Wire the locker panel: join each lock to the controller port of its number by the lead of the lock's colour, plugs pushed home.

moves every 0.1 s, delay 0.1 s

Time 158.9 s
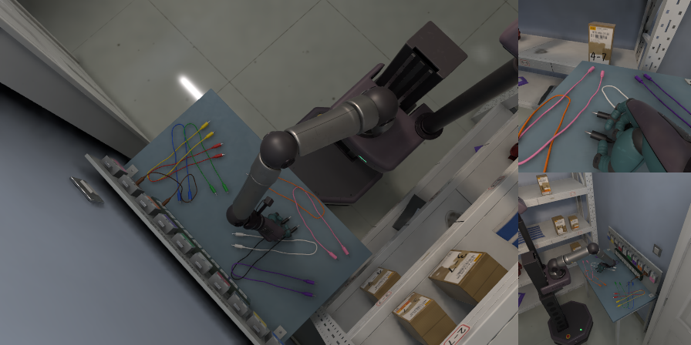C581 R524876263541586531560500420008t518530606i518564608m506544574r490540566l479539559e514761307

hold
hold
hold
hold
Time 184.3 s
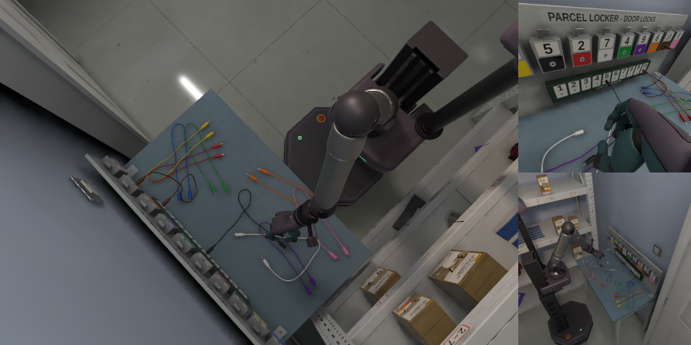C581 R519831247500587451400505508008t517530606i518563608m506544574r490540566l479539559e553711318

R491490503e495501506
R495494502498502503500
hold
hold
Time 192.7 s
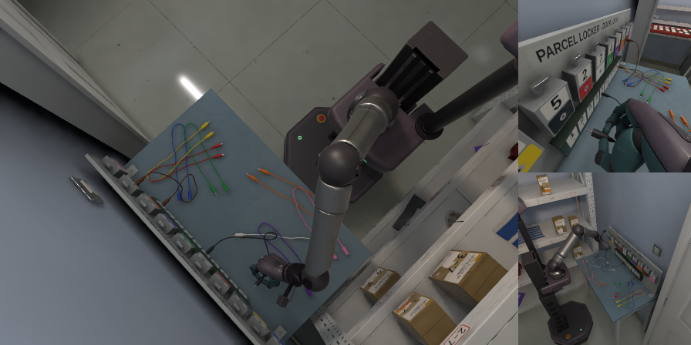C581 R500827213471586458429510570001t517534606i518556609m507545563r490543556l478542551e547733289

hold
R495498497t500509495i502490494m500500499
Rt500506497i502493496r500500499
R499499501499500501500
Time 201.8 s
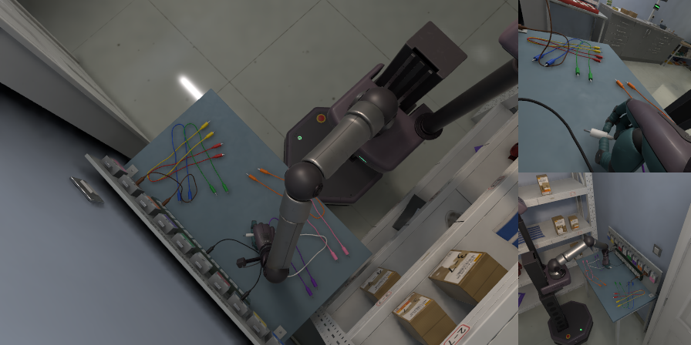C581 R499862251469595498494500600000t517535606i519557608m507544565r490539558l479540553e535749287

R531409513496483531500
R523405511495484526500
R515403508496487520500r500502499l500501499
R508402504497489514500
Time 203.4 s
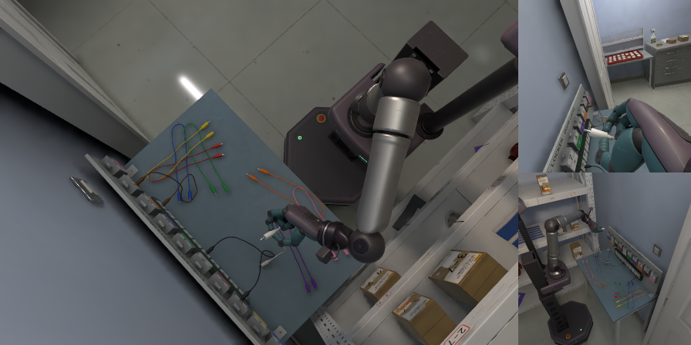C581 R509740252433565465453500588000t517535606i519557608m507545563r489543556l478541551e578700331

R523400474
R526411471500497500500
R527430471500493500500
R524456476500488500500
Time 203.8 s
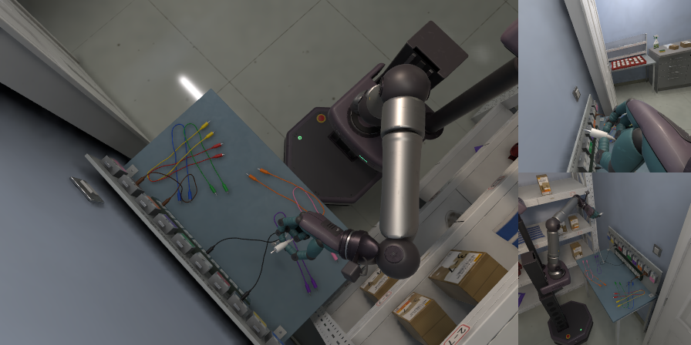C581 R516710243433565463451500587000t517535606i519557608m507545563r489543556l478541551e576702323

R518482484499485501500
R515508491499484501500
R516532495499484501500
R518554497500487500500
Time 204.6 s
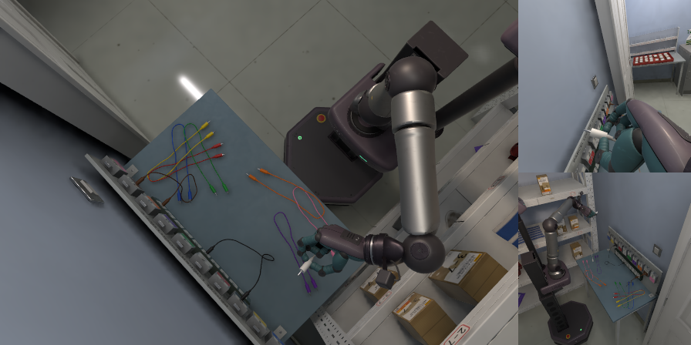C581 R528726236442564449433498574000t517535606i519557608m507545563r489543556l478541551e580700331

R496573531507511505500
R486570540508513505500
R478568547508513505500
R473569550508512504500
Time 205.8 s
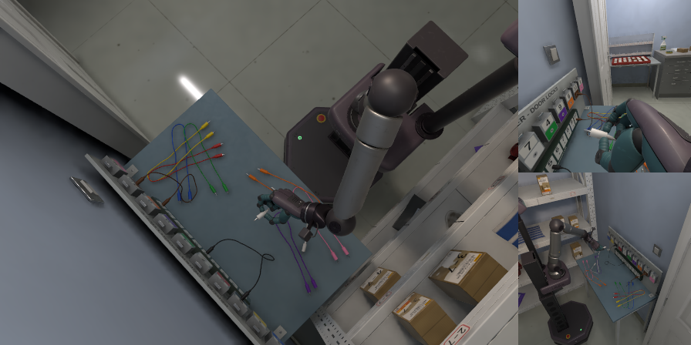C581 R499796267441575469444491583000t517535606i519557608m507545563r489543556l478541551e566704323

R434575511499492484500
R433574511499492484500
R433575510500492485500
R435576507500492486500
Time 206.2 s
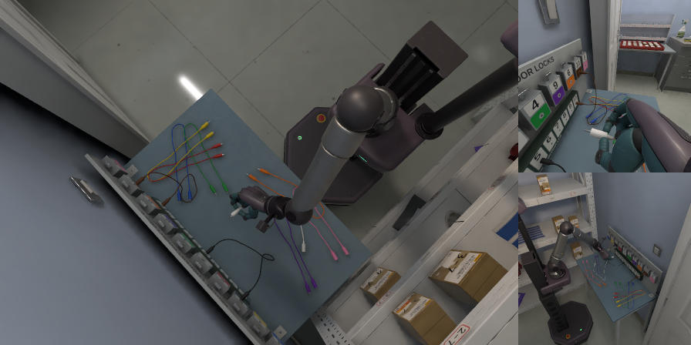C581 R479819270458583464437502578000t517535606i519557608m507545563r489543556l478541551e548713318

R438578502500492488500
R443577492500494491500
R449572480
R456558471
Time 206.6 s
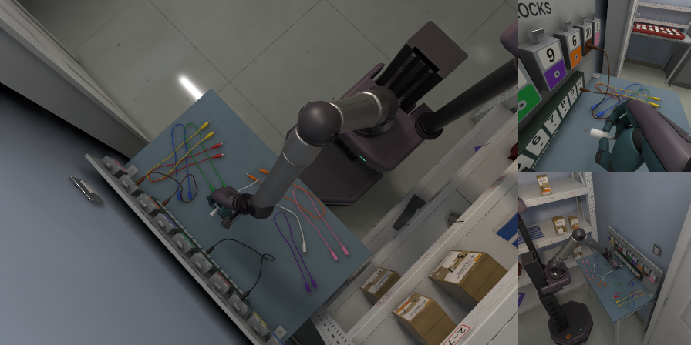C581 R461843270472588462432510573000t517535606i519557608m507545563r489543556l478541551e530730312

R462540468
R471522473
R482509483
hold
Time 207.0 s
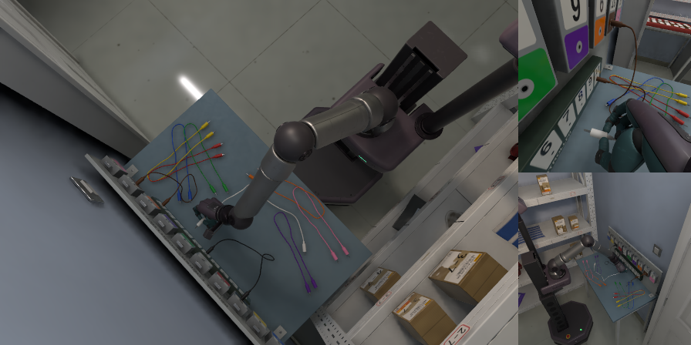C581 R450856261473588462432510572000t517535606i519557608m507545563r489543556l478541551e522744307

hold
hold
hold
hold
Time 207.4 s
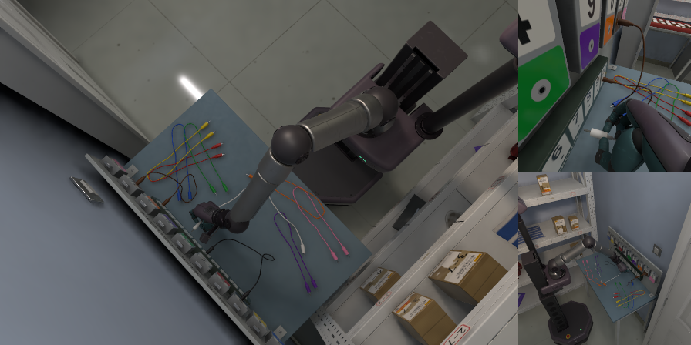C581 R448857260473588462432510572000t517535606i519557608m507545563r489543556l478541551e522745307

hold
hold
hold
hold
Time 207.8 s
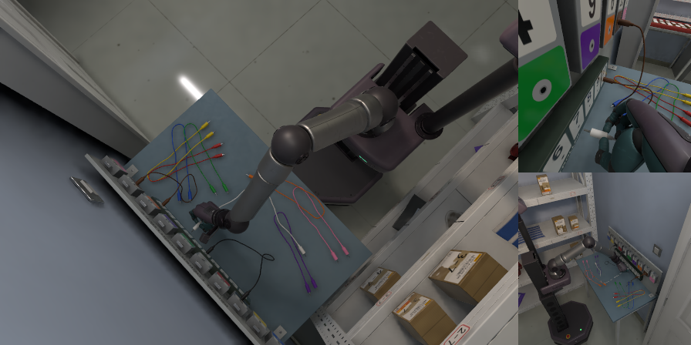C581 R448857260472588462432510572000t517535606i519557608m507545563r489543556l478541551e522745307

hold
R500498499498503502500
R499496497497506503500
R498496496497506503500
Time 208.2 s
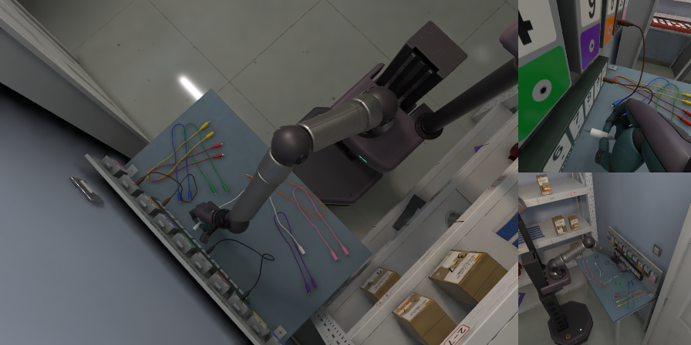C581 R448857260471588461433510573000t517535606i519557608m507545563r489543556l478541551e522745306

R497497496
R496498496
R495499496
R495499495
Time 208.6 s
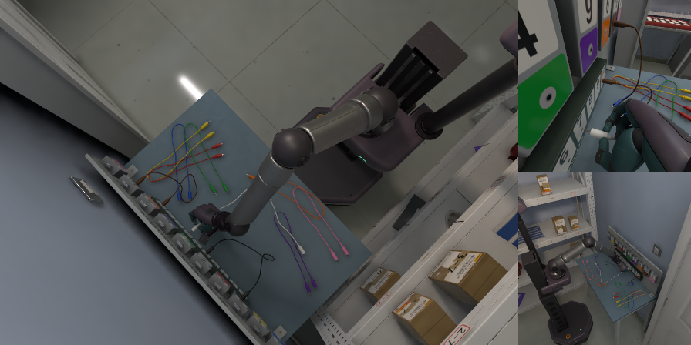C581 R447856258468586461436511576000t517535606i519557608m507545563r489543556l478541551e522746305

R495499495
hold
hold
hold
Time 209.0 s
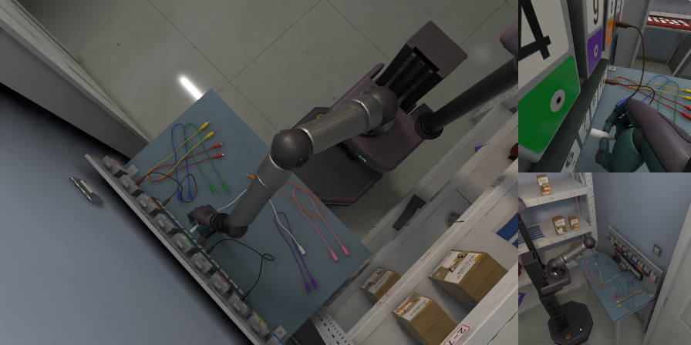C581 R446856257468586461436510576000t517536606i519557608m507545563r489543556l478541551e521747305

hold
hold
hold
hold
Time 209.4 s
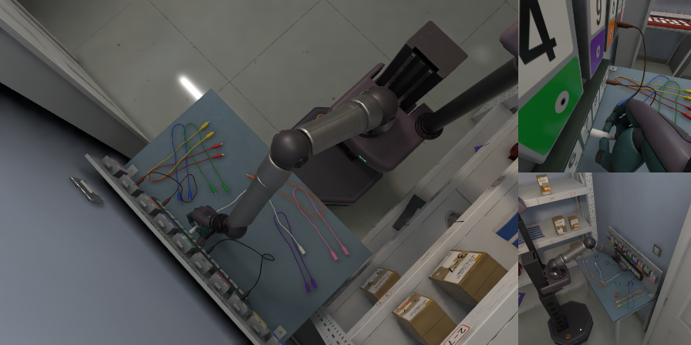C581 R445856256468586461436511576000t517536606i519557608m507545563r489543556l478541551e521747305

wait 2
Rt505526481i506475480
R500499500t505528479i506473478
R498498498t505528478i507473477
R497498496
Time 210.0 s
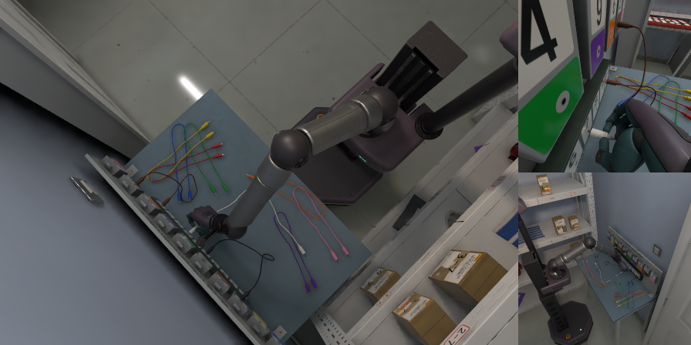C581 R445856256468586461436511576000t517536606i518557608m507545563r489543556l478541551e521747305

R495498494
R494498492i507472476
R493497491t506527479
R492497490t506526480
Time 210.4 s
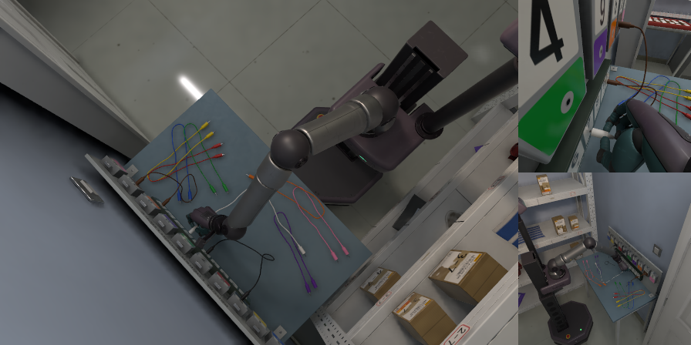C581 R445856256468586461436511576000t516537605i518558609m507545563r489543556l478541551e521749304

hold
R495496493
hold
hold
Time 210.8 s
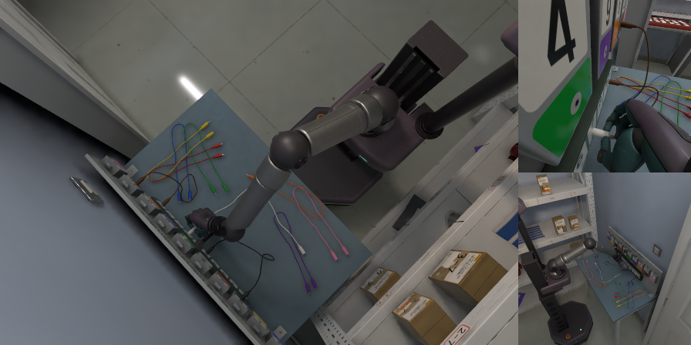C581 R444856255468586461436510577000t515538605i518559609m507545563r489543556l478541551e521750304

hold
R499497499t504515491i504483490
R502497503t501500500i500499500
R504495505t500498500i500502500
R508491507t500496500i499504500
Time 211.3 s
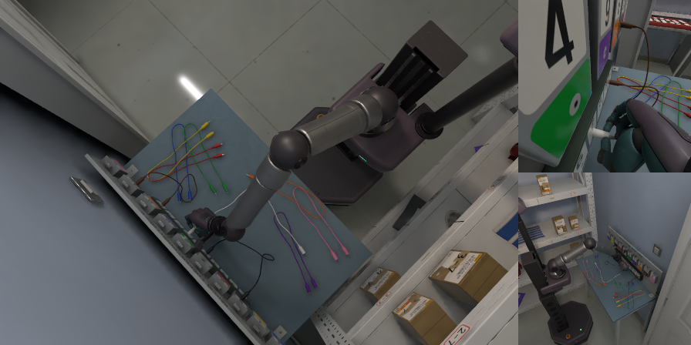C581 R444856255468586461436511576001t515536606i518560609m507545563r489543556l478541551e521748305

R518486514501498500500t501494500i500505499m500499503r500499502l500499501
R530481519501496500500m500500506r501497503l501498505
R549480517501488501500t502497501i500502499m500500506r500498506l500499504
R565482510501479501500i500500499m500500506r500499504
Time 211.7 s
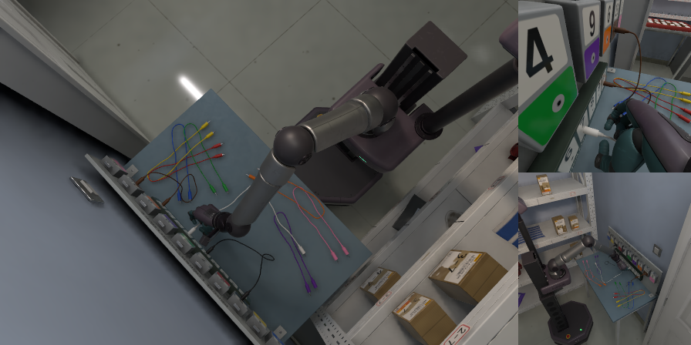C581 R452851259469586460433510573008t516531606i518565608m507544568r490540559l478540554e525739307

R577487499501471502500i500499500m499499505l501499504
R583492491501465502500i500499500m499499504r500500502l501499504
R586496485501462502500r500500502l501499504
R587498483501461502500r500500502
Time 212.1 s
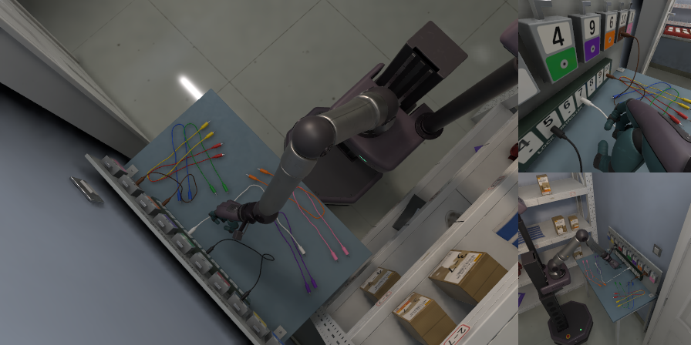C581 R476847257481586453412507547008t517530606i518564608m506543573r490540563l479539558e535727309

R587498481500460502500r500500502e507485516
R586498480500460502500r500500502e501490517
R586498480499460502500r500500502
R585498479499459502500
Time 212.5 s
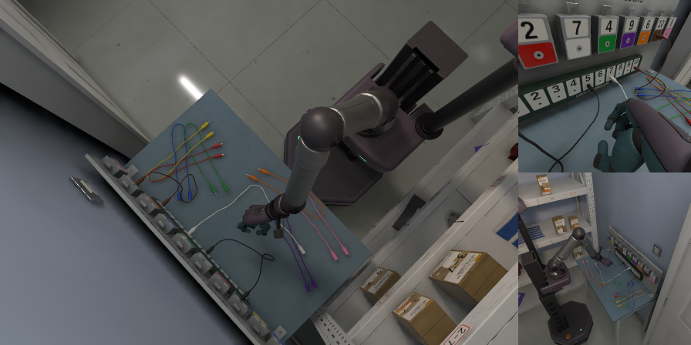C581 R503847251500586450400504507008t517530606i518564608m506543573r490540565l479539560e537723313

R583505480499459502500
R579514481498459502500
R566533484498461502500
R550548487498466502500
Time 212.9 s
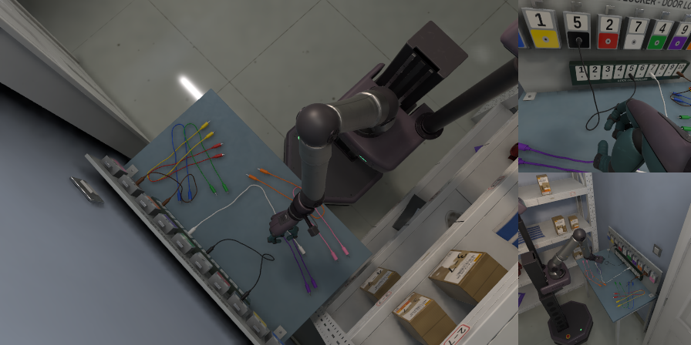C581 R528851245519586453406502465008t517530606i518564608m506543573r490540566l479539560e532727313

R531553492498475501500
R517549496498485501500
R508533499499492500500
hold
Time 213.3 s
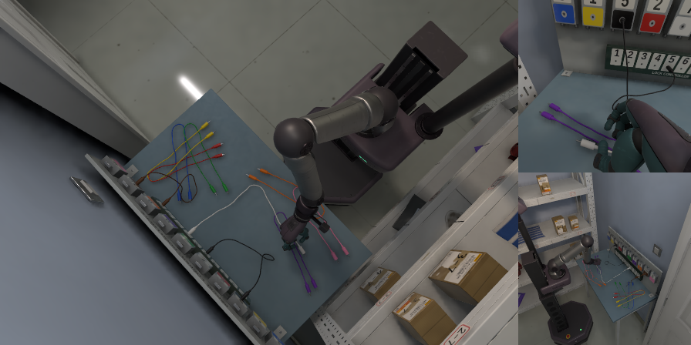C581 R537866243528586457416500445008t517530606i518564608m506543573r490540566l479539560e521743310

R501507501
hold
hold
hold
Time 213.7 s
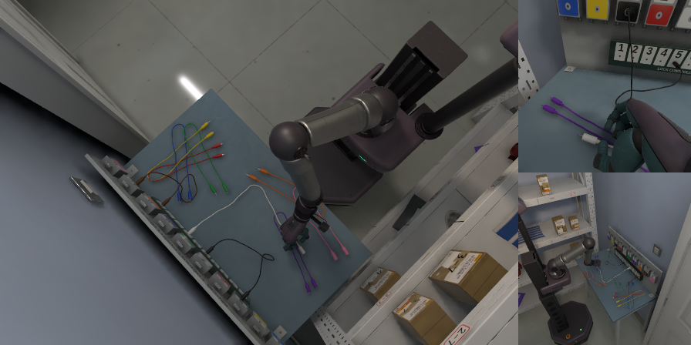C581 R537868243529586458417500444008t517530606i518564608m506543573r490540566l479539560e520745309

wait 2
R505508494500501500500
R509517488
R511524487
R508525490
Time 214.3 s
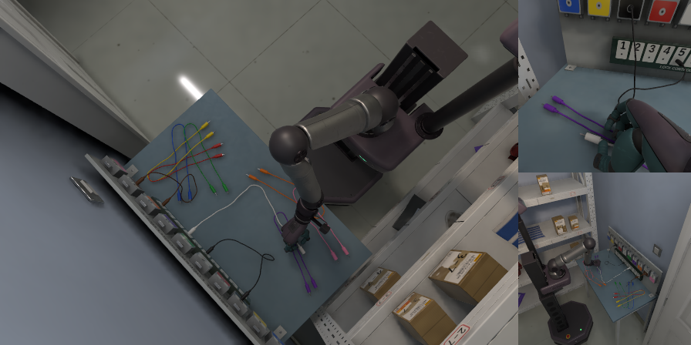C581 R539872240529586457417501445008t517530606i518564608m506543573r490540566l479539560e520749305

R504518495
hold
hold
hold
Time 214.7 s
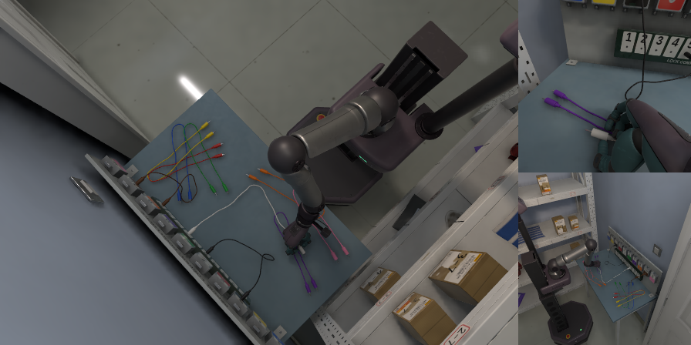C581 R540876238528586457417500445008t517530606i518563607m506543573r490540566l479539560e519754302

hold
R501501501t500505500i500495501
hold
Ri500495500
Ri501495500
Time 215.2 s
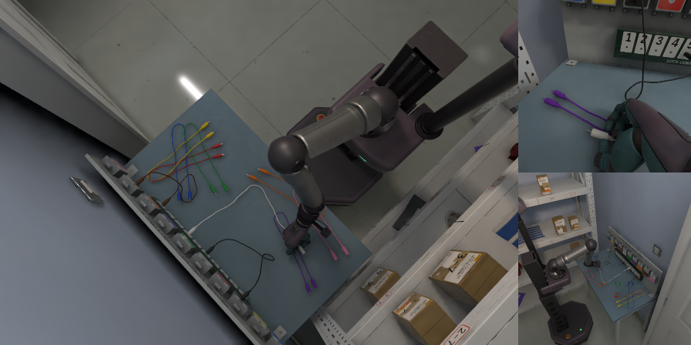C581 R539876238528586457416500445002t517534607i518560608m506543573r490540566l479539560e519754302

Rt501499499i501498499
R501499501t501504497i501493497m500501498r500501498l500501498
R500489501500502500500t502510494i502489494m501500497r500500497l501500497
R498474502500504500500t501512494i502489494r500500497l501500497e507476508
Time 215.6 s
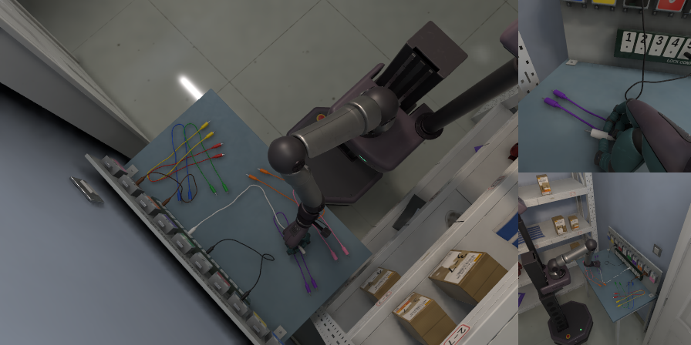C581 R539876238528586457416500445001t518534606i519557607m506544572r490541565l479539559e520754302

R492454503500512499500i502489494m500500497r500500497l501501497e519455511
R485439504500520499500t501512494i501488494m500500497r500500497l501501497e532438513
R478429505501528498500t501510495i501490495m500500497r500500497e548427512
R472426506501534498500t501508495i501491495m500500497r500500497l500500498e559424513
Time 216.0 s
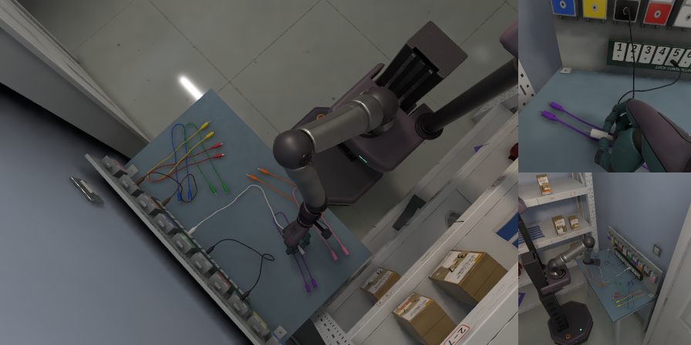C581 R536863239523586454410501457000t518535606i518557608m506543568r490540561l479540555e528737306

R463430508502538498500t501510495i502490494m500500497l500500498e562432514
R455437509501540497500t501511494i501489493m500500497r500501497l500500498
R445447509501541497500t501512494i502488493m500500497l500501498
R436457510500541496500m500501498
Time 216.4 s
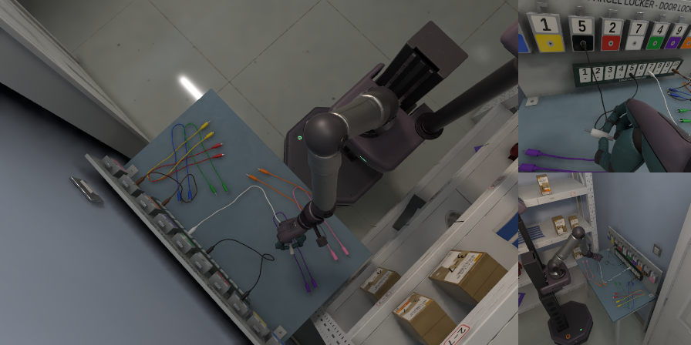C581 R524842241505586450400503495000t518535606i518557608m507543565r490541558l479540552e545719310

R429466510500541496500r500501499
R424471511499540497500
R422475511499540497500t501510494i500489493m500501499r499501499l500501499
R422477510499539497500t501507497i500493496r499501499
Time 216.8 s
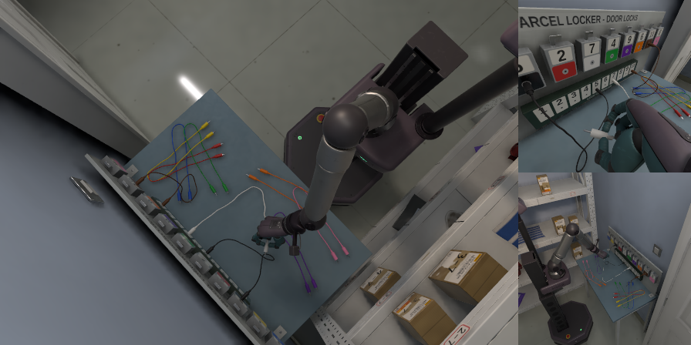C581 R501832243487586451407507537001t518535606i520557608m506544563r490542557l478541551e548716311

R423481503499536497500t500505498i500495497
R428486495499530497500i501495497r500501499
R440492488500521498500r500501500
R454497484500512499500t500505497i501494496
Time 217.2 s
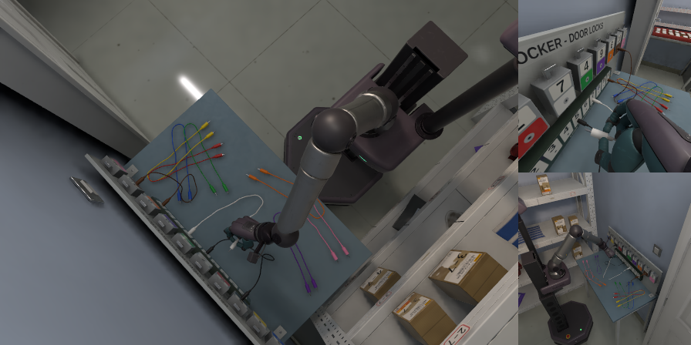C581 R477826244473587458427510568001t517535606i518557608m506545562r490543556l478542550e540723308

R472500487500506500500t501507497i502493496
hold
Rt501507496
hold
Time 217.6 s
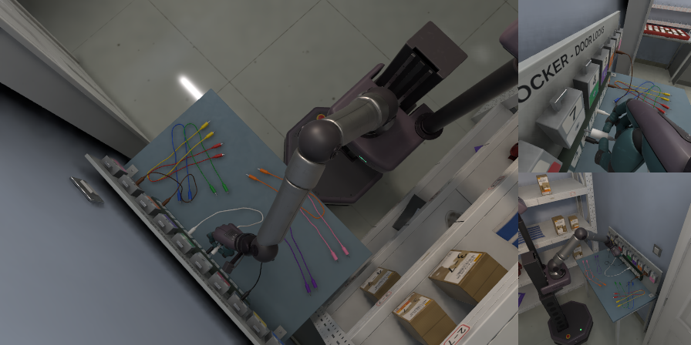C581 R468826240470587461433510573001t518535606i520557608m506545562r490543556l478542550e536728305

hold
hold
R499498498502503497500
R498497497504506494500
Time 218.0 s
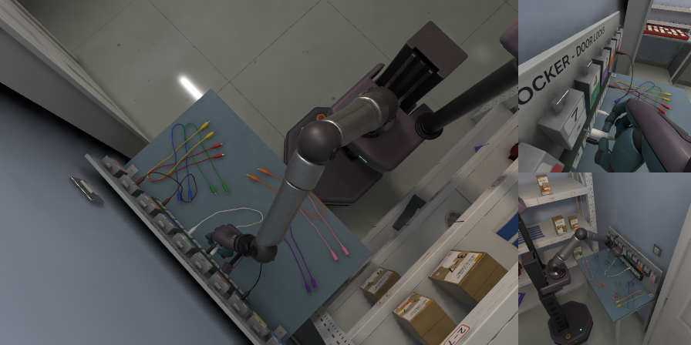C581 R467826240470587461433510573001t518535606i520557608m506545562r490543556l478542550e536728305

R497498495505506494500
R496499496
R496499496
R495499496
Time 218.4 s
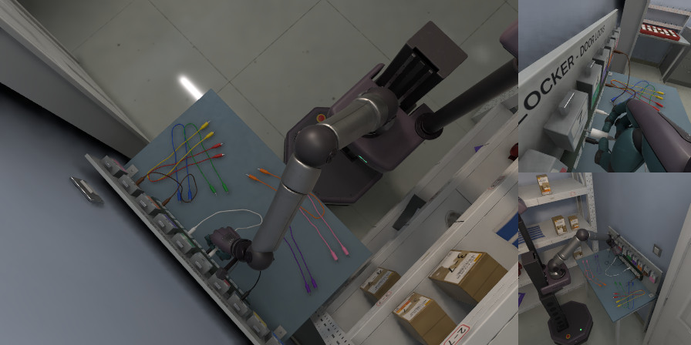C581 R466826238473590466437510577001t518535606i520557608m506545562r490543556l478542550e534732303

R495499496
R495498495
R496499497
Rt501508496i501491495
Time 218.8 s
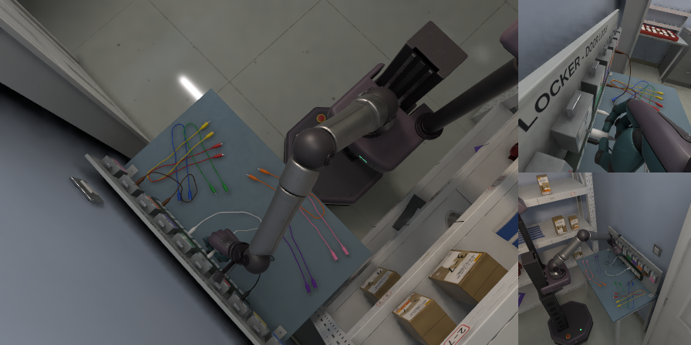C581 R465826237473590467438510578001t517535606i520557608m506545562r490543556l478542550e534733302

R498499499t502509496i501490494
Rt502511495i501489493
Ri501488493
hold
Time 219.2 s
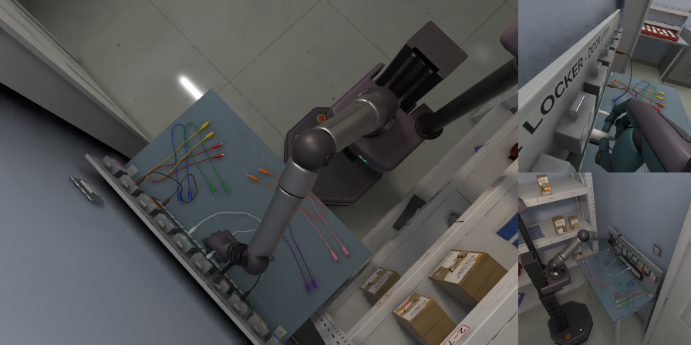C581 R464826236473590467438510578001t517535606i519557608m506545562r490543556l478542550e533734302

Rt502510496i502490494
Rt501506498i501493496
Rt501509496i501490494m500500501l500500501
Rt502516491i502484489m500500502r500500501
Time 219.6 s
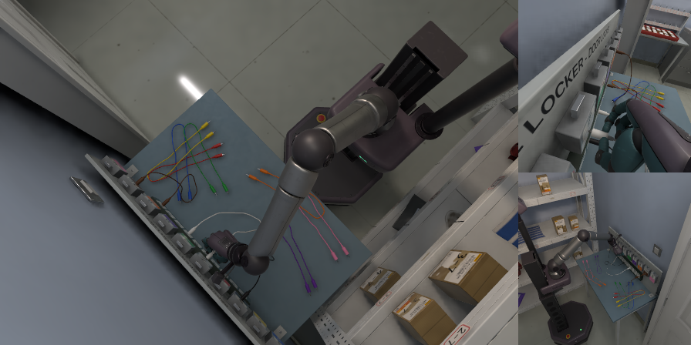C581 R464826236473590466438510578001t517535606i519557608m506545562r490543556l478542551e533734302

Rt503519488i504482487m500500501
R498499499t503516491i504484489r500500499
R496499497t503515492i503485490m500500499l501500499
R495498495t503518490i504483488
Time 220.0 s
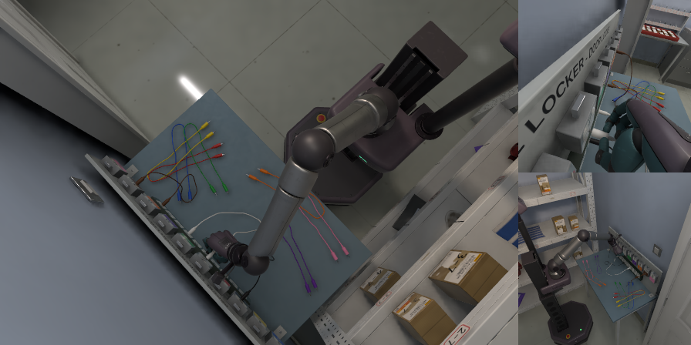C581 R464826236473590467438510578001t517535606i518557608m506545564r490543556l478542551e533734301

R493498493t504520487i505481485
R493497492t504523485i505478483
R492497491t506525483i506476480
R494497492499500500500t506527480i507474477
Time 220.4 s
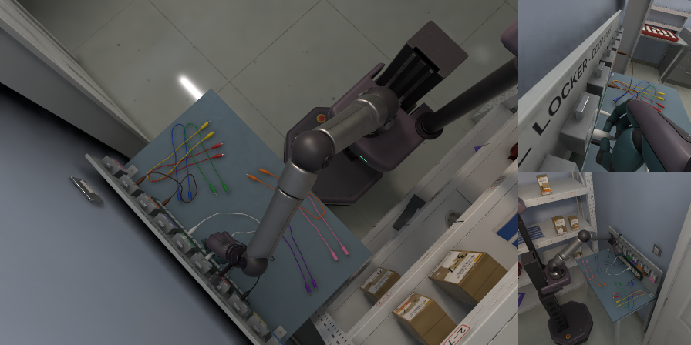C581 R463826235473590467438510578000t516536606i518557608m506545563r490543555l478542550e533736300

hold
Ri507474477
hold
hold
